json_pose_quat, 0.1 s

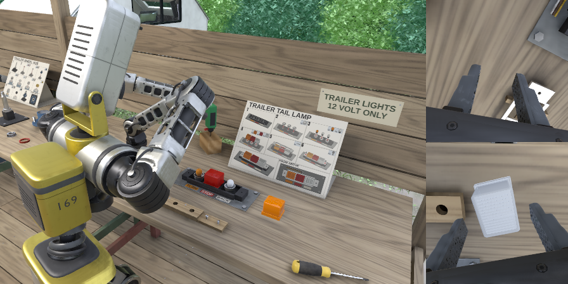R 253 114 892, 0 0 -100, -44 90 0, 76. L 534 183 917, 0 0 -100, -91 -42 0, 40. Base. Camera -264 -707 1514, 66 60 -44, 68 -73 3
{"right": {"position": [0.253, 0.114, 0.892], "rotation": [0.002, 0.223, -0.975, -0.001], "gripper": 0.076}, "left": {"position": [0.534, 0.183, 0.917], "rotation": [0.001, -0.842, 0.539, 0.001], "gripper": 0.040}, "base": [0.000, 0.000, 0.000]}

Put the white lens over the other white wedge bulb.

{"right": {"position": [0.253, 0.114, 0.869], "rotation": [0.001, 0.223, -0.975, -0.001]}, "left": {"position": [0.533, 0.183, 0.917]}}
